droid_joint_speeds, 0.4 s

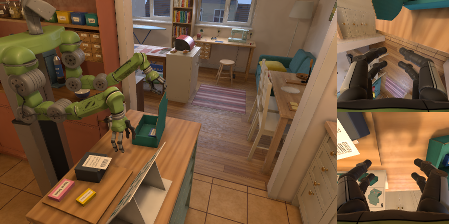R joints 2 -10 97 31 53 -141 -27, 547 -216 126, 15 -2 -99, 19 98 1, 94, tips 19 -55 147, 18 55 147, -18 54 147, -18 -55 147. L joints 11 -6 86 49 45 -115 30, 632 280 198, 57 0 -82, -82 -1 -57, 26, tips 19 21 147, 18 -21 147, -18 -21 147, -18 21 147. Torso joints 719. Base. Camera 883 -1008 808, -13 85 -51, 98 17 3

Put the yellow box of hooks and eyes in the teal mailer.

[0.54, -0.17, -0.01, 0.27, 0.24, -0.22, -0.17, 0.25, 0.000, 0.000, 0.000, 0.000, 0.000, 0.000, 0.000, 0.000, 0.000, 0.000, 0.000, 0.000, 0.00, 0.00, 0.00, 0.00, 0.00, 0.00, 0.00, 0.79, 0.000, 0.000, 0.000, 0.000, 0.000, 0.000, 0.000, 0.000, 0.000, 0.000, 0.000, 0.000, 0.000, 0.000, 0.000, 0.000]
